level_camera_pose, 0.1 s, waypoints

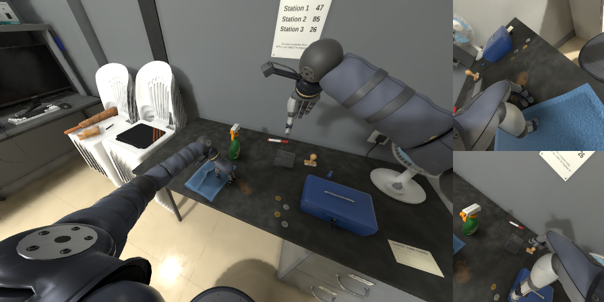R 209 257 436, 0 100 0, 41 0 91, 96, tips 15 -12 123, 21 106 124, 4 106 125, -13 107 122, -28 104 102. L -9 622 484, 0 100 0, -92 0 38, 33, tips 15 -23 124, 24 -71 126, 6 -71 125, -10 -40 66, -21 -39 59. Camera 637, 0 66 75, 100 0 0
R552564359500600500541500591096t500500500i500500500m500500500r500500500l500500500 L498655371500600500408500538033t500500500i500500500m500500500r500500500l500500500

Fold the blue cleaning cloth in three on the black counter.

L497657371500600500408500538023t500496501i500506500m500505500r500500499
